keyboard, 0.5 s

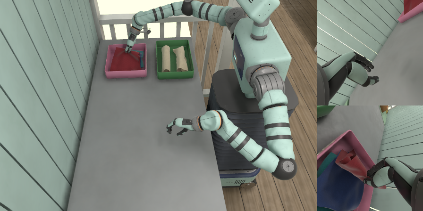R -204 954 1251, -37 92 15, -29 4 -96, 1, tips 12 32 105, 18 45 106, 4 46 105. L 52 901 611, -37 93 0, 90 36 -24, 24, tips 13 -21 104, 17 -58 105, 4 -57 105. Base. Camera 1067, -1 76 65, 100 2 0

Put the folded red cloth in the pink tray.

R> d2 f11 w24 i1 j1 x1
